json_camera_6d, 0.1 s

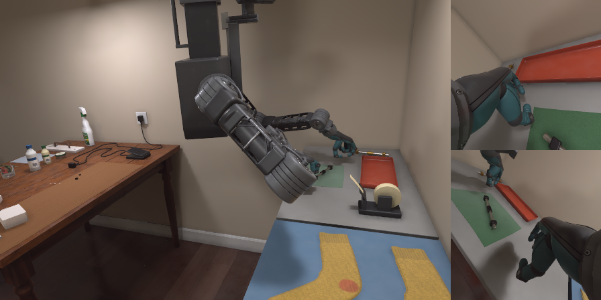R 306 108 1172, 24 92 31, 97 -24 -4, 29, tips 16 17 107, 16 77 108, 6 44 74, -10 41 66. L 547 37 1406, 13 96 24, -97 17 -16, 15, tips 17 -26 107, 17 -68 108, 6 -43 74, -10 -40 66. Base. Camera 561, -8 -94 -32
{"right": {"position": [0.306, 0.108, 1.172], "rotation": [-0.038, -0.308, 0.951, 0.970, -0.241, -0.039], "gripper": 0.029, "thumb": [0.016, 0.017, 0.107], "index": [0.016, 0.077, 0.108], "middle": [0.006, 0.044, 0.074], "ring": [-0.010, 0.041, 0.066]}, "left": {"position": [0.547, 0.037, 1.406], "rotation": [0.191, 0.214, -0.958, -0.973, 0.172, -0.156], "gripper": 0.015, "thumb": [0.017, -0.026, 0.107], "index": [0.017, -0.068, 0.108], "middle": [0.006, -0.043, 0.074], "ring": [-0.010, -0.040, 0.066]}, "base": [0.000, 0.000, 0.000]}

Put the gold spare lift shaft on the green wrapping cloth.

{"right": {"position": [0.306, 0.108, 1.172], "rotation": [-0.039, -0.309, 0.950, 0.970, -0.240, -0.039], "gripper": 0.029, "thumb": [0.016, 0.017, 0.107], "index": [0.015, 0.077, 0.108], "middle": [0.006, 0.044, 0.074], "ring": [-0.010, 0.041, 0.065]}, "left": {"position": [0.581, 0.026, 1.426], "rotation": [0.346, 0.163, -0.924, -0.925, 0.226, -0.306], "gripper": 0.015, "thumb": [0.017, -0.026, 0.107], "index": [0.017, -0.068, 0.108], "middle": [0.006, -0.044, 0.073], "ring": [-0.010, -0.041, 0.065]}, "base": [0.000, 0.000, 0.000]}
